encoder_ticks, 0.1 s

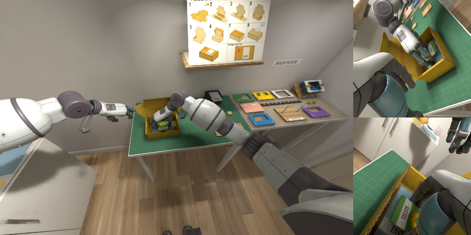R joints 58 27 -51 93 70 -71 -49, 665 11 42, 10 0 -99, -3 100 0, 67, tips 21 13 153, 30 99 155, 6 101 155. L joints 91 67 -89 117 71 -36 -29, 656 230 172, 41 10 -91, -26 96 -1, 54, tips 21 -21 153, 30 -95 155, 6 -95 155. Torso joints 517. Base. Head -9 49. Camera 166 -12 686, 65 -10 -75, -15 -99 0
2711,2356,1471,3109,2848,1244,1490,67,21,13,153,30,99,155,6,101,155,3086,2811,1032,3380,2861,1634,1722,54,21,-21,153,30,-95,155,6,-95,155,517,0,0,2048,1950,2603

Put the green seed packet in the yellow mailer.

2711,2356,1470,3109,2845,1244,1492,81,21,6,153,30,111,155,6,107,155,3086,2812,1032,3380,2861,1634,1722,53,21,-21,153,30,-95,155,6,-94,155,516,0,0,2048,1950,2603
